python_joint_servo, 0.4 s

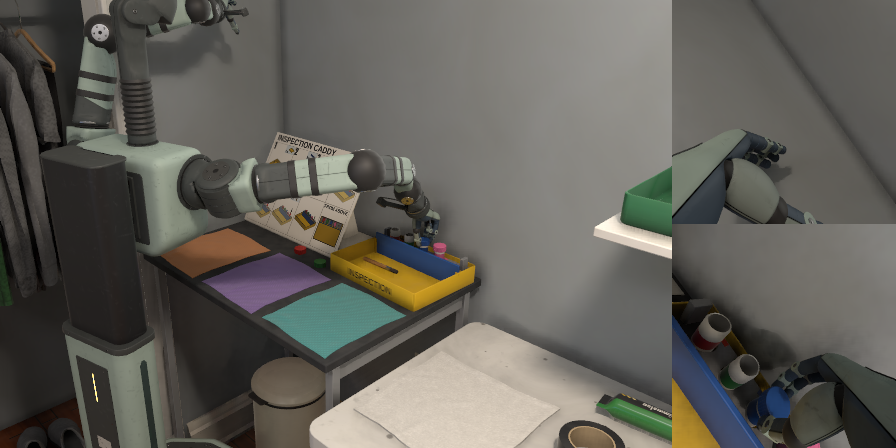R joints 117 65 46 84 37 6 -61, 566 -460 78, 3 -1 -100, 99 -17 3, 25, tips 13 20 104, 21 58 105, 5 57 105, -8 36 47. L joints 168 2 51 77 76 8 9, 544 139 630, 79 18 -58, -43 -49 -75, 80, tips 12 7 104, 18 -85 106, 3 -86 105, -11 -86 102. Torso joints 734. Base. Camera -872 -1075 757, 79 49 -38, 53 -85 0
right.servo_j([2.039, 1.142, 0.799, 1.473, 0.650, 0.104, -1.073])
right.gripper.move(0.025)
right.move_thumb(0.013, 0.020, 0.104)
right.move_index(0.021, 0.058, 0.105)
right.move_middle(0.005, 0.057, 0.105)
right.move_ring(-0.008, 0.036, 0.047)
left.servo_j([2.941, 0.035, 0.898, 1.351, 1.325, 0.136, 0.160])
left.gripper.move(0.080)
left.move_thumb(0.012, 0.007, 0.104)
left.move_index(0.018, -0.085, 0.106)
left.move_middle(0.003, -0.086, 0.105)
left.move_ring(-0.011, -0.086, 0.102)
torso.move(0.734)
base.move(0.000, 0.000, 0.000)

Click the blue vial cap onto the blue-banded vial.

right.servo_j([2.028, 1.136, 0.794, 1.465, 0.646, 0.097, -1.071])
right.gripper.move(0.011)
right.move_thumb(0.016, 0.047, 0.095)
right.move_index(0.018, 0.044, 0.101)
right.move_middle(0.005, 0.045, 0.100)
left.servo_j([2.936, 0.029, 0.896, 1.340, 1.323, 0.134, 0.155])
left.move_index(0.018, -0.085, 0.105)
left.move_ring(-0.011, -0.087, 0.102)
